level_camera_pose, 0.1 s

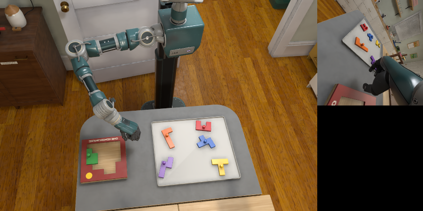R -104 1165 540, 5 94 -35, 100 -7 -3, 25, tips 15 19 125, 15 75 125, 6 44 74, -10 40 66, -21 39 60. Base. Camera 1260, 2 85 53, 100 -3 0
R474791385505594465600493497025t500500500i500500500m500500500r500500500l500500500 B500500500

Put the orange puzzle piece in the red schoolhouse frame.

R487791389508594467600493505025
